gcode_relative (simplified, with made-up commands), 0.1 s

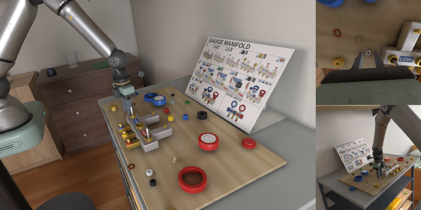R 496 -114 38, 0 0 -100, 18 -98 0, 33. Camera 349 -864 439, 32 83 -46, 91 -41 -11

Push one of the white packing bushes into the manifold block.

G91 G1 X-0.5 Y0.2 Z-3.0
